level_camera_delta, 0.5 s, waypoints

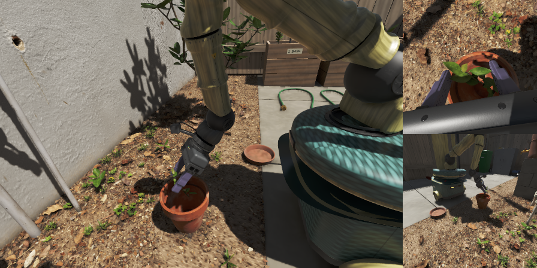R -96 384 393, -61 77 -21, -21 10 97, 64. Camera 586, -3 51 86, 100 6 0

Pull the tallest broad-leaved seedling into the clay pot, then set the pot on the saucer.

R500572499500500500498
